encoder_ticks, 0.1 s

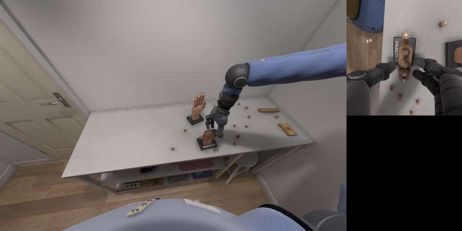R joints 109 47 -117 134 -71 0 159, 547 -227 1021, 1 1 -100, 97 26 1, 37, tips 0 -30 177, 15 30 178, -15 30 178. Torso joints 794. Base. Camera 136 -4 1608, 67 3 -75, 4 -100 0
3290,2585,711,3576,1239,2043,3856,37,0,-30,177,15,30,178,-15,30,178,794,0,0,2048

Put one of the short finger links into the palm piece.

3337,2605,732,3576,1212,2104,3842,28,0,-25,176,15,24,178,-15,25,178,794,0,0,2048
